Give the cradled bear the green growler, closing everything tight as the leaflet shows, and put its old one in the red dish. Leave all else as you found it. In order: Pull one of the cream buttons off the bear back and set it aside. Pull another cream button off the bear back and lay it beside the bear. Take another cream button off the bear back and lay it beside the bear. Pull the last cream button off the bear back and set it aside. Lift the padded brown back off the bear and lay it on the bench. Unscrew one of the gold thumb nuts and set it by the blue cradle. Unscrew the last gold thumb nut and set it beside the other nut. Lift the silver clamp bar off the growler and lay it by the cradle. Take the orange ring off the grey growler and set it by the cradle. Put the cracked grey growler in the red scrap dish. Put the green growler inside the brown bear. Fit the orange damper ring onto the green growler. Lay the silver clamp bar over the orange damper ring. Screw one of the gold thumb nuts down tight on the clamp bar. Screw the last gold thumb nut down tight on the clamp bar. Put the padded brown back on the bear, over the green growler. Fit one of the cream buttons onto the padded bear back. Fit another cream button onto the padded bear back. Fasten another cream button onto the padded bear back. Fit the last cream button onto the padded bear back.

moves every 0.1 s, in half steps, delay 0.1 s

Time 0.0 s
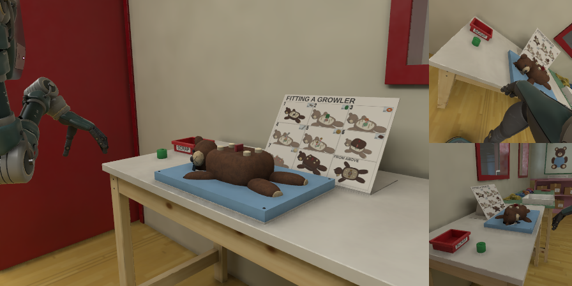C512 R392558514500600500592500538096t515488623i521606624m504606625r487607622l472604602e382545428

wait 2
R508504497
R517512493500498498500e523504490
R530520487497498496500e540506483
R546526482497498494500e553506476
R561530477497498494500e566504470
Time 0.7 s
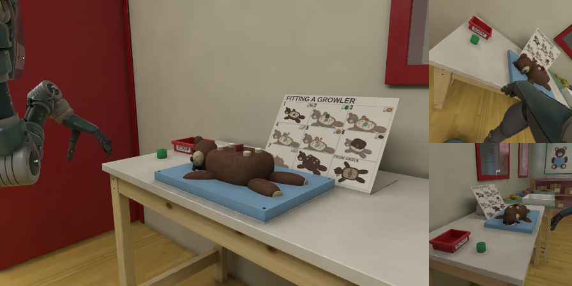C512 R397561512502600499592499539096t515488623i521606624m504606625r487607622l472604602e386545426

R576532470497498492500e580502461
R593532463496500491500e594496455
R608528456496500491500e605488449
R621522448494502491500e614476445
R630514440493504493500e619462440
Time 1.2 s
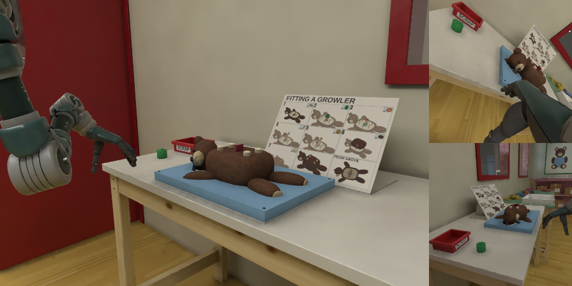C512 R421569502509600496591493540096t515488623i521606624m504606625r487607622l472604602e408545416

R634506429493508493500e620448434
R634496419493512495500e617436428
R634484407491516497500e613422425
R632472399489520498500e604408421
R629458392492524499500e591396419
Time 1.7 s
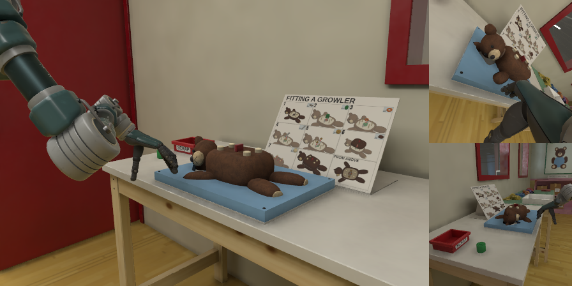C512 R457568481512599488595492531096t515488623i521606624m504606625r487607622l472604602e439530398

R622444385494528501500e574390416
R611430383496532501500e558386415
R599422381498536500500e538386416
R583416384502538500500e522388417
R567414388504538501500e506396420
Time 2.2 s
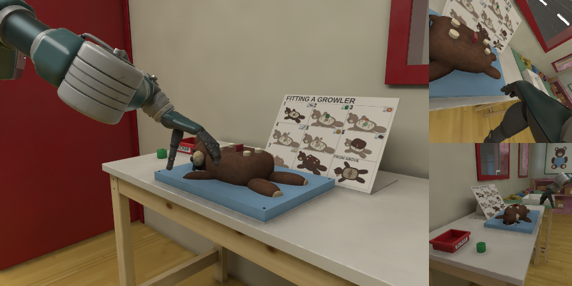C512 R487552450507598482600493503096t515488623i521606624m504606625r487607622l472604602e456502376

R550414396508536501500e491406424
R538418404510536500500e479416429
R525424412510534500500e472426436
R515432424511530502500e470436444
R507440436513528502500e467450453
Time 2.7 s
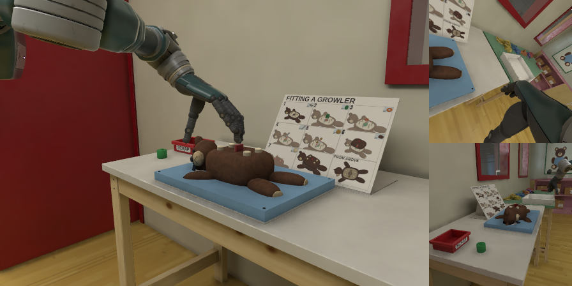C512 R499530424502600490596495471096t515488623i521606624m504606625r487607622l472604602e453478356

R501450447510524500500e466466457
R499460458510520500500e470474467
R497472470508514501500e475480474
R497482482504508501500e485484484
R497490492502504500500e490492490
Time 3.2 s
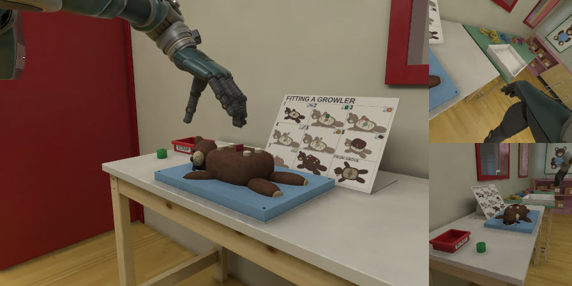C512 R499520412500600500589500454096t515488623i521606624m504606625r487607622l472604602e446469346

R498496498500502500500
R496498501
hold
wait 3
R494498503
hold
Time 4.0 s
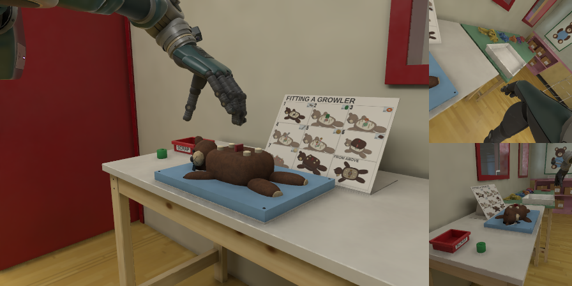C512 R499519411500600500588500453096t515488623i521606624m504606625r487607622l472604602e445468345

hold
hold
B500500502
B501499511
B503497524
B505494538
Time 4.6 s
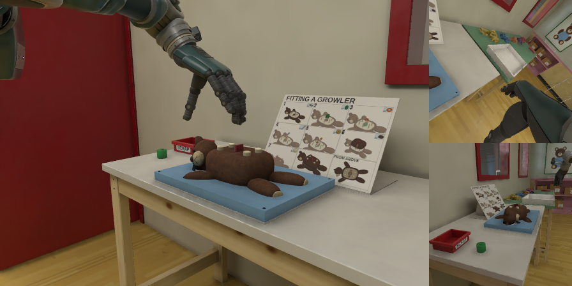C512 R499519414500600500589500455096t515488623i521606624m504606625r487607622l472604602e446468346

B507493549
B509492559
B510491567
B510490574
B510490578
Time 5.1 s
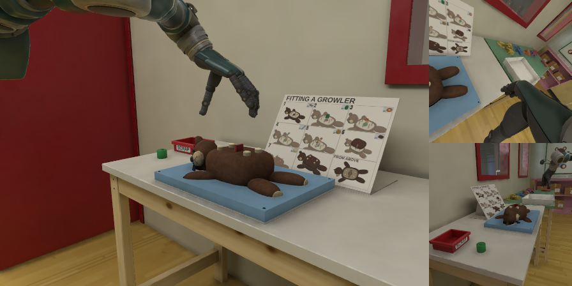C512 R508519441500600500596500474096t515488623i521606624m504606625r487607622l472604602e467468362

B511490579
B511490577
B510490573
B509491567
B508492559
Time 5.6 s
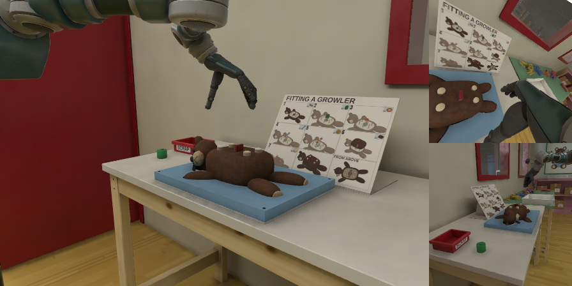C512 R510519480500600500600500501096t515488623i521606624m504606625r487607622l472604602e492468393

B507493549
B505495538
B504497525
B502498512
hold
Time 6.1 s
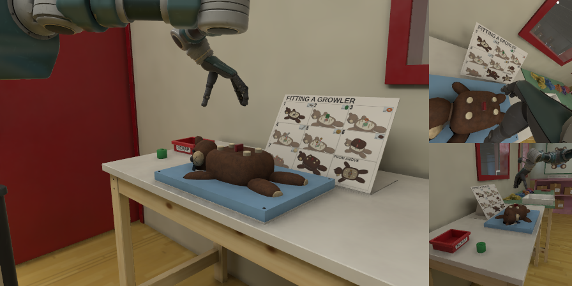C512 R506519500500600500599500516096t515488623i521606624m504606625r487607622l472604602e503468414

R498498498
hold
hold
hold
R498502500
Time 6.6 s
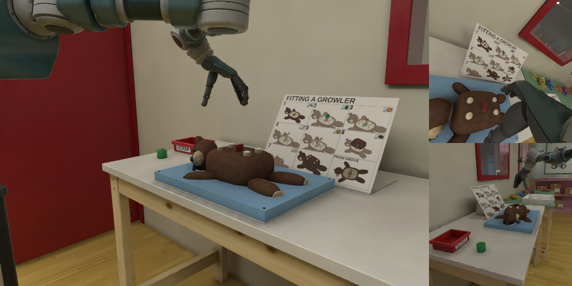C512 R506519500500600500599500516096t515488623i521606624m504606625r487607622l472604602e503468415

R498514498e499514496
R496530499e499532496
R496542499e499542496
R498544498e499542496
R498536498e499542496
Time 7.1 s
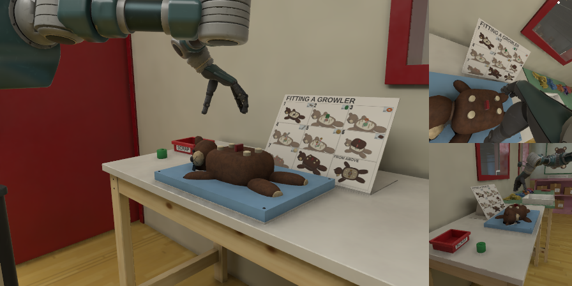C512 R506526500500600500599500516096t515488623i521606624m504606625r487607622l472604602e503473415

R496520499e499526496
Re499510496
hold
hold
R498500500
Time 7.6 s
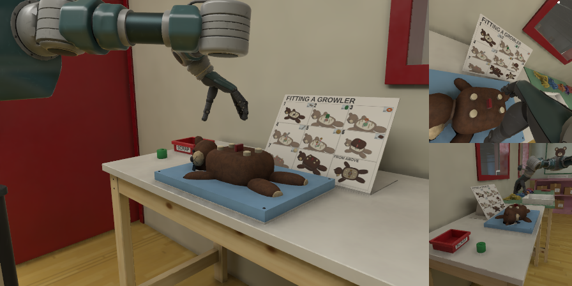C512 R506530500500600500599500516096t515488623i521606624m504606625r487607622l472604602e503479415

hold
Rm500498500
Ri498500500m500481499r500489501l500498501
Ri496500500m500456485r500458494l502476507
Ri495500500m502445462r502437467l506446496
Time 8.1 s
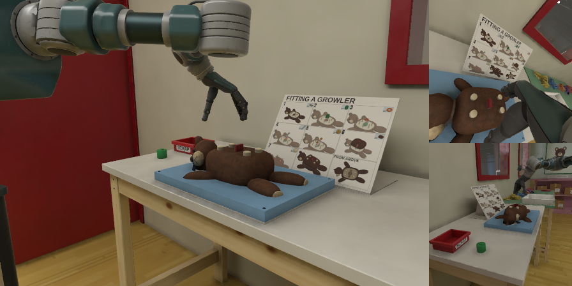C512 R506530500500600500599500516096t515488623i520606624m504593625r487599622l472602603e503479415

Rm502460457r503450448l507439468
Ri498500500m502483470l505462455
Rl501489465
Rm500499494l500500486
Ri500499500m500500495r500501495l500502494
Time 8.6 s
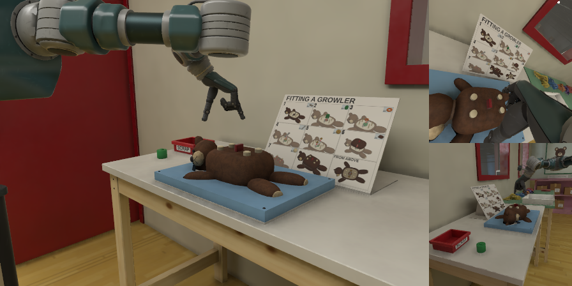C512 R506530500500600500599500516072t515488623i515605624m506543579r490539571l478538564e503479415

R493506507t500506501i500494501
R489518518t500511501i500489501
R486530525t500512501i500486498
R486534527t500510499i500486492
R487536521t500510493i500486484
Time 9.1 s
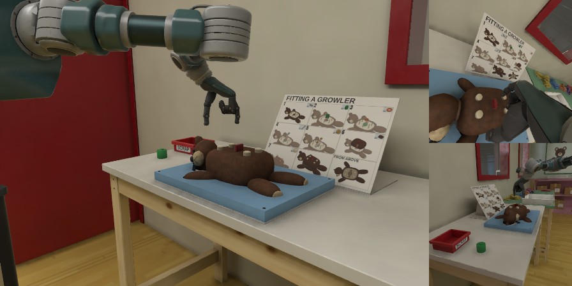C512 R504535504500600500599500516052t515500624i516590624m506544574r490540566l479539560e504481419

R490536512t500513486i501489486
R493540505t500511484i501490491
R496540503t501510489i501497498
R496530501t500505495i500497500
R496512499t500503498i500497500
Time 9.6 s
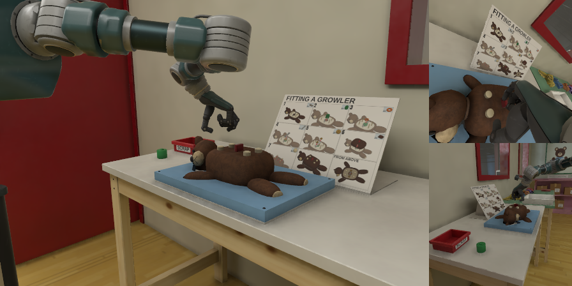C512 R503545507500600500599500516027t516517607i517574608m506544574r490540566l479539560e504485423

Rt501503499i500499499
Rt501509498i501491497m500500498r500500498l500500499
Rt500501500i500499500m501500500r500500499l500499500
R498512498t500504499i501495499m500500499l500500499
R498530498t500498501i499504501m500500501r500500501l501500500
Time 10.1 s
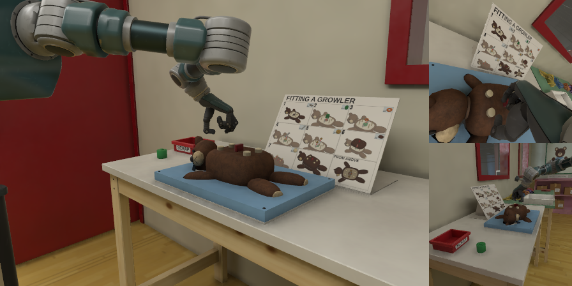C512 R503546507500600500599500516018t516523606i517569607m507544574r490540565l478539559e504485423

R496542499
R496542499
R496536499
R496530499e499504506
R498518498
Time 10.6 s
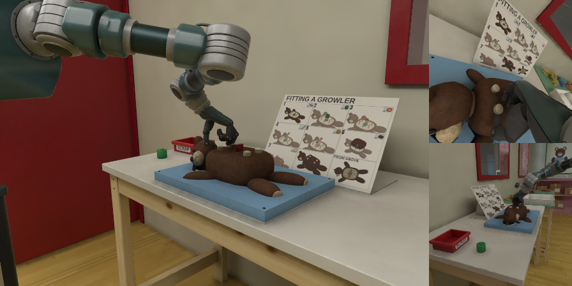C512 R503556506500600500599500516020t517522606i517572607m506544574r490540566l479539559e503489424

hold
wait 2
Rt500501500
Rt501505500i501495500
hold
Ri501495500
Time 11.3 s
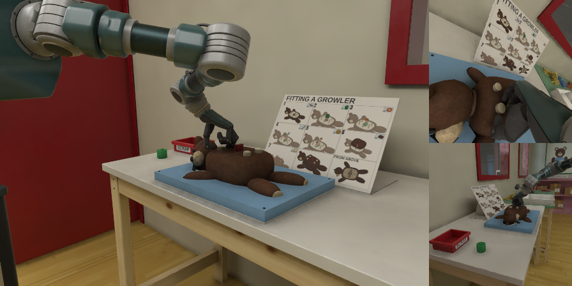C512 R503558506500600500599500516016t517525607i517569607m506544574r490540566l479539559e503489425

Ri500495500
Rt500501500i500495500
Rt500502500i500495500
Rt500503500i500501500
Rt500504500i500501500
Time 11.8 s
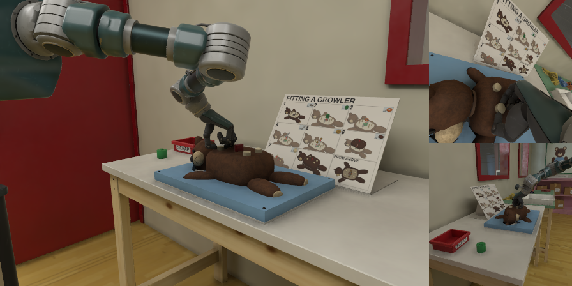C512 R503558506500600500599500516010t517529607i518563608m506544574r490540566l479539559e503489425

Rt500499499i500498499
Rt501508496i502489495m500500498r500500498l500500499
Rt502516492i504481490m500500497r500500497l500500497
Rt502521489i504479487m500500497
R496496499m500500497r500500497l501500497
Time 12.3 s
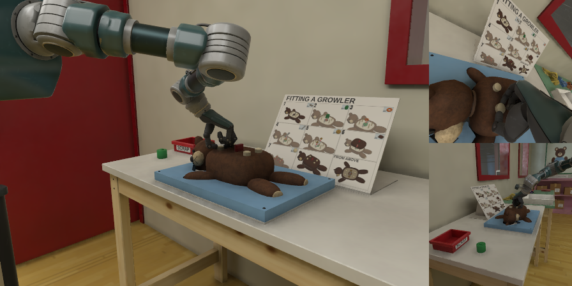C512 R503558506500600500599500516007t518531606i518563608m506544572r490540564l479539557e503489425

R496492501t502517492i504482490m500500497r500500497
R496486501t500512494i502485492m500500497l501501498
R496482501t500510495i502486493m500500497r500500497l500500498
R496480499t500513493i503484491m500500497l500500498
R498486498500502498500t500508496i502489494m500500497r500501497l500500498
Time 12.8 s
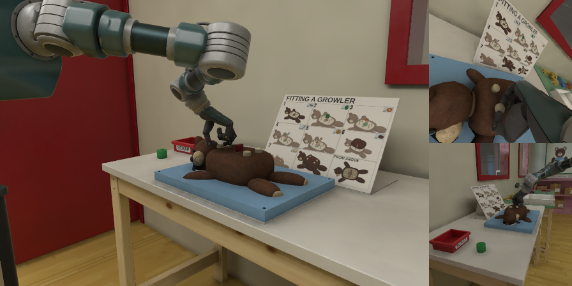C512 R503555506500600500599500516007t518531606i518562609m506544567r491540560l479540554e504488424

R498486500m500500497l500501498
R498484500500500500500r499501498
R498486500m500501498r499501498l500501499
R498492498
hold
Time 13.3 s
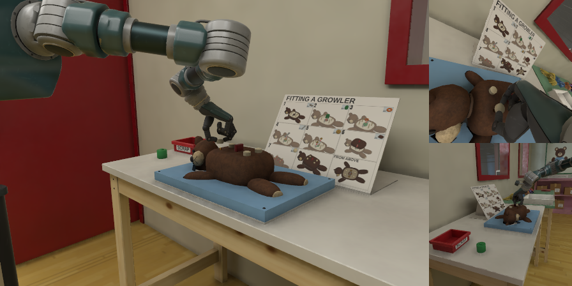C512 R503552506500600500599500515007t518531606i518562608m506544563r490541556l479541551e504487424

Rr500502499l500501499
hold
R495492493t500507497i502491495
R489484482t500505497i502492495
R476482458t499504498i501493496
R463488429498500500500
R457500418t499503499i501494497
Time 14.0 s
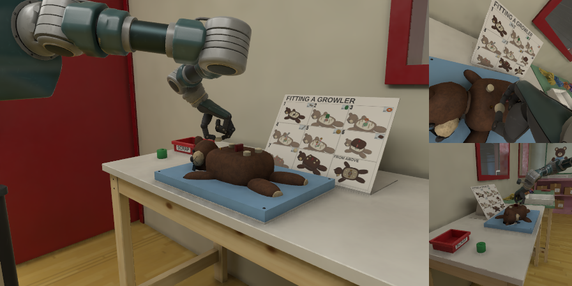C512 R501550502500600500599500515008t518531606i518563608m506545563r490543555l478542550e503486420

R458510422496500501500t500504498i502493496
R464526435t500505498i502492496
R470540448t500503498i501494497
R477558459498500502500
R482574467
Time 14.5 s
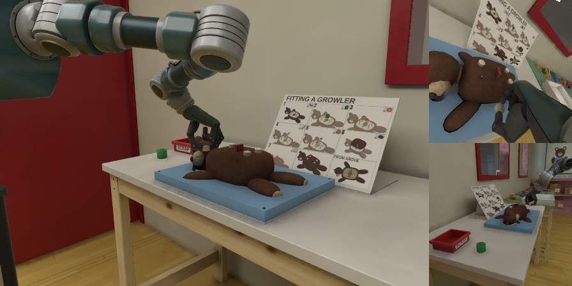C512 R492555484500600498599500515008t518531606i518563608m506545563r490543555l478542550e501484408

R488580478498500500500i501495497r500500501l500500501e499518508
R492578489498500500500e502522520
R496562499i501494497
R498544498t499502499
R498522498t500503498
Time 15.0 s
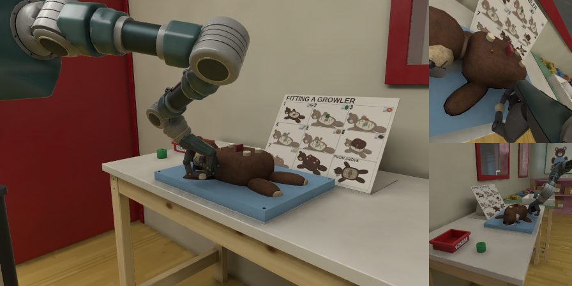C512 R489574479499600496599502516008t518531606i518563608m506545563r490543556l478542551e501490411

Rt500502499i501495498
Rm500500501
Rt499502499
hold
hold
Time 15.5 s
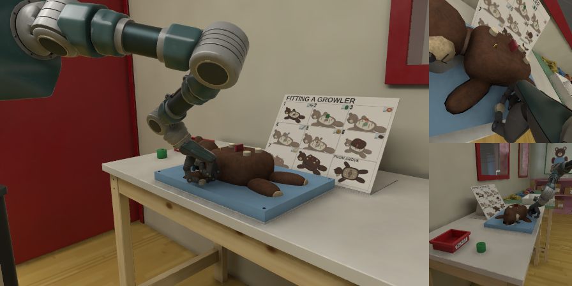C512 R489577479499600496599502515008t518531606i518563608m506545563r490543556l478542551e501491411

Ri501496498
Rt500501500i500499500
R498496500t500499500i500501500
Rt500498500
R498496498t500498500i500502500
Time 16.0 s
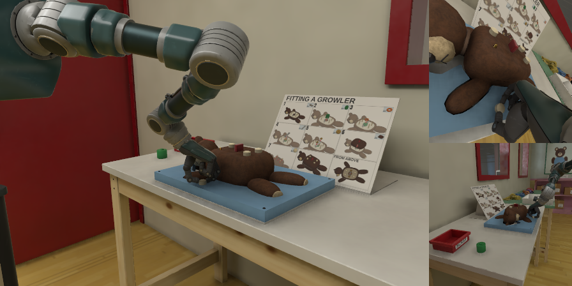C512 R489577479499600496599502515009t517530607i518564608m506545564r490543556l478542551e501491411

R498494498t500497500i500503500
R498480498t500494500i499506499m500499502r500499502l500499501
R496464501i499506499m500499505r500498504l501498503
R498440500t499496500m500499507r500499504l501498505
R504420501502500500500m500500506r500500504
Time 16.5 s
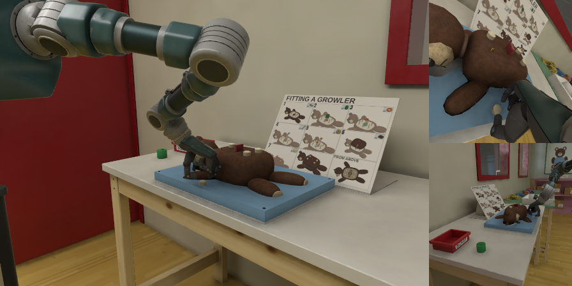C512 R489573479499600496599502515018t518524607i517570607m506544566r490542558l478541553e501489410

R515414503m500500505r500500504l500500503
R527420505502500498500r500500502l500500502
R538436507m500500502r500500502l500500502
R546452510502500500500r500500502
R561468513m500500501
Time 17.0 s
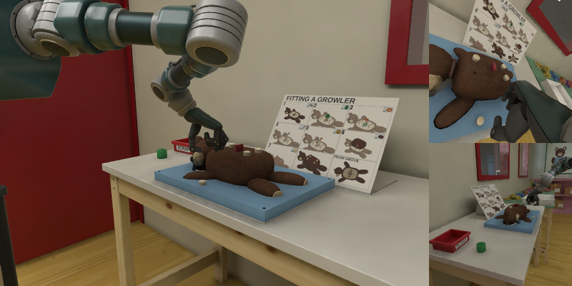C512 R495553480500600498599501515020t517522607i517571607m506543573r490542563l478540558e500481402

R574480515502500500500r500499501l501500501
R586492517r500499501
R589498519502500498500
R570506516l500499500
R542512509
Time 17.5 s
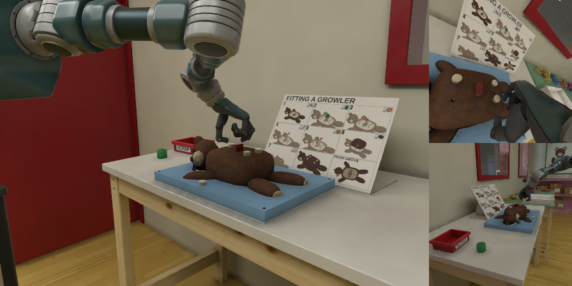C512 R516548484500600499599501515020t517522607i517571607m506543574r490541566l479540559e499478400

R517508503502500500500
R502502500
hold
hold
R498518498
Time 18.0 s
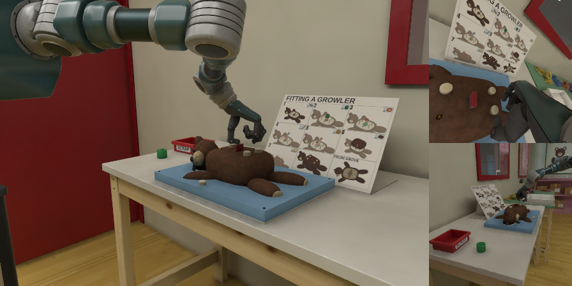C512 R522550486500600500599500515020t517522607i517571607m506543574r490540566l479539559e499479400

R500536500
R500540500
R498530498
R496514499
hold
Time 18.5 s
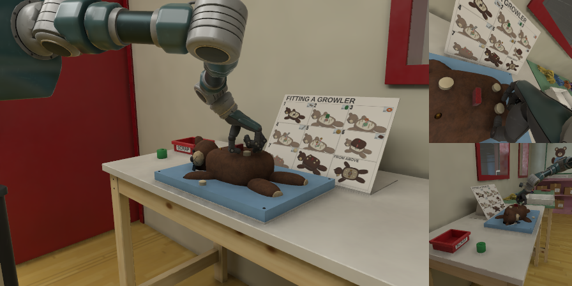C512 R522557486500600500599500515020t517522607i517571607m506543574r490540566l479539559e500481402

hold
Rt501503500i500498500
Rt501505500i500495501
hold
Rt500503500i500495500
Ri501494500
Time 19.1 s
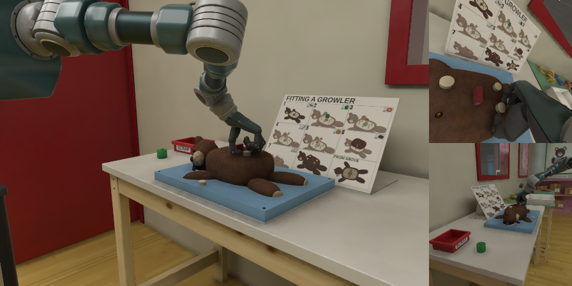C512 R522558486500600500599500515014t517526607i517567608m506543574r490540566l479539559e500481402

Rt500502500i501494500
Rt500502500i500500499
Rt500503500
Rt500504500
hold
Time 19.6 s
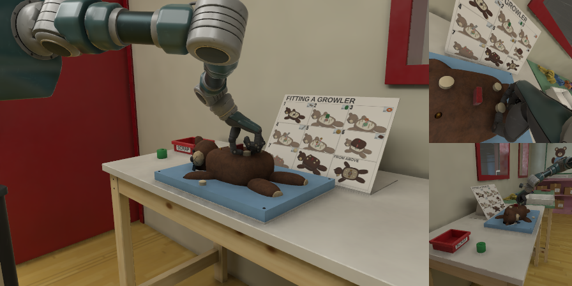C512 R522558486500600500599500515009t517530607i517566608m506543574r490540566l479539559e500481402

Rt500501500
Rt501506496i502491496m500500499r500500499l500500499
Rt502515492i503484492m500500497r500500497l501501498
Rt503521488i504479488l501501497
Rm500500497r500500497
R496494501i504479488m500500497r500500497l500500498
R496490501t502517491i503482490m500500497r500500497l500500498
R496484501t501512493i502486493m500500497r500500497l500500498
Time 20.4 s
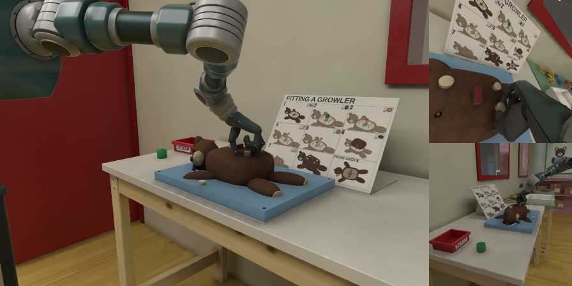C512 R522558485500600500599500515006t518533606i519564608m506543570r490540562l479540556e500481402

R498480500t501514492i503485491m500500497r500500497l500501498
R498482500t501513493m500500497l500501498
R498484500t500509496i502489495m500500497r500501497l500501498
R498484498t500508496i502490495m500500497l500501498
R498484498i501490495m500501498
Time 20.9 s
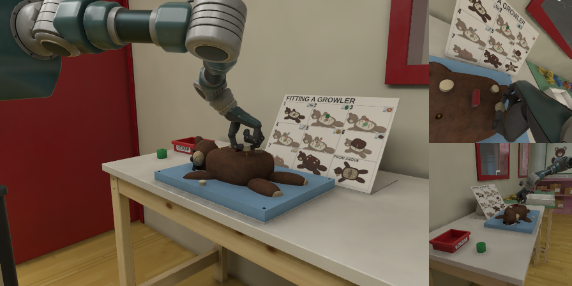C512 R522554486500600500599500515006t519533606i518564608m506544565r490541558l478541552e499480401

Rr499501499l500501499
hold
hold
R490488492500500498500t500507497i502492496m500501499r500501500
R478480480t499505498i501493496
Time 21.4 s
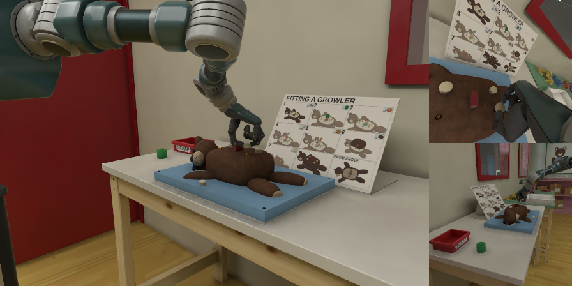C512 R522552486500600500599500515007t518532606i518564608m506544563r490542556l478542551e499479401

R458482457497500496500t499504498i501494497
R440492440495500497500
R436506436t500504499i501495498
R443518445498500498500t500505498
R453536455496500499500i501494497
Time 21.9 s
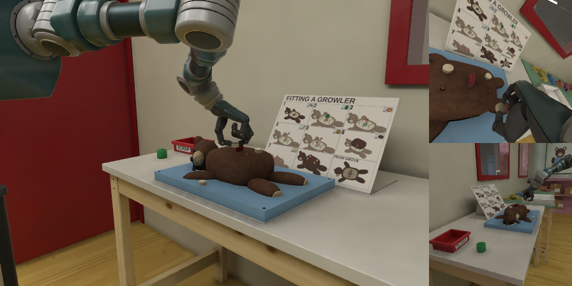C512 R512550474502600498599498515008t517531606i518564607m506545562r490543556l478542551e495475392

R463552464496500499500t500507498
R470568471496500499500
R476576480498500498500
R486578488497500496500
R493572497
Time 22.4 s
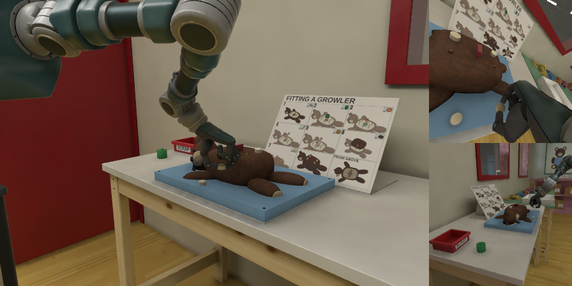C512 R503565465504600495599497515008t517532606i518564607m506545562r490543556l478542551e496477393

R498554498498500498500
R498534498e507512519
R498514498
R498502502
hold
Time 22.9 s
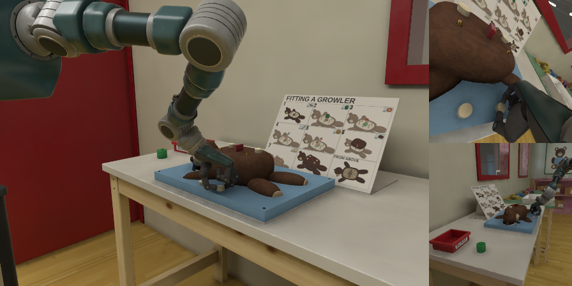C512 R502577465505600494599496516008t517532606i518564607m506545562r490543556l478542551e498483399

hold
Rt501504499i501495498
R498496498t500501499i500498499
Rt500499500i500501500
R498496500t500499500
R498496500t500498500i500502500
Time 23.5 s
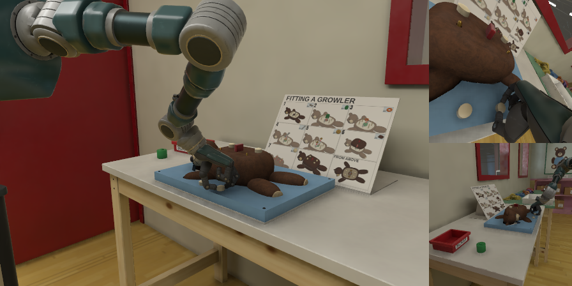C512 R502577464505600493599496516010t517531606i518565608m506545562r490543556l478542551e498482399

R498494500t500497500i500502499
R498480498t499493500i499506500m500499502r500499501l500499501
R496462501m500498506r500497503l500500503
R496436503502500502500m500498507r500498506l500499504
R499416508m500499507l501498506
